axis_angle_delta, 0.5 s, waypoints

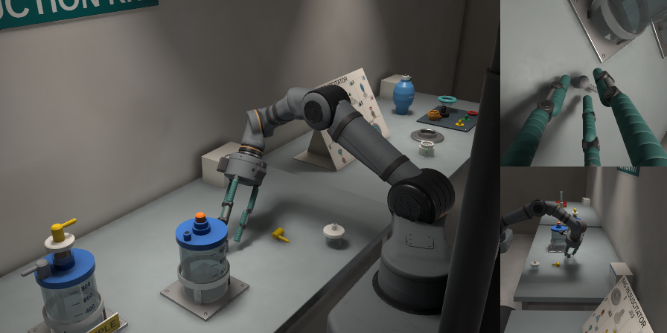R 550 -31 47, -11 62 -78, -19 75 63, 44. Camera -172 782 740, 56 -71 -42, -79 -61 -2

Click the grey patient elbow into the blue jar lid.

position: -0.3 1.4 1.3; rotation: -0.97 -0.21 0.13 35.5
